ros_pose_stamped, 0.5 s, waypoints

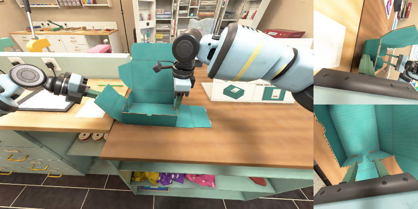R 557 -83 942, 7 0 -100, 100 -6 7, 49. L 580 225 945, 30 -76 -57, -4 -61 79, 0. Base. Head 0 42. Camera 225 0 1220, 74 0 -67, 0 -100 0
right_pose: {position: {x: 0.5572, y: -0.0826, z: 0.9417}, orientation: {x: 0.728, y: 0.685, z: 0.027, w: 0.024}}
right_gripper: {position: 0.0488}
left_pose: {position: {x: 0.5796, y: 0.2246, z: 0.9452}, orientation: {x: 0.885, y: 0.050, z: 0.146, w: 0.440}}
left_gripper: {position: 0.0000}
base: {forward: 0.0000, left: 0.0000, turn_left: 0.000}
head: {pan: 0.000, tilt: 0.734}

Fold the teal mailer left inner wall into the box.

right_pose: {position: {x: 0.5580, y: -0.0834, z: 0.9282}, orientation: {x: 0.728, y: 0.685, z: 0.019, w: 0.019}}
right_gripper: {position: 0.0499}
left_pose: {position: {x: 0.5814, y: 0.2246, z: 0.9409}, orientation: {x: 0.885, y: 0.054, z: 0.151, w: 0.437}}
left_gripper: {position: 0.0400}
base: {forward: 0.0000, left: -0.0001, turn_left: 0.000}
head: {pan: 0.002, tilt: 0.734}
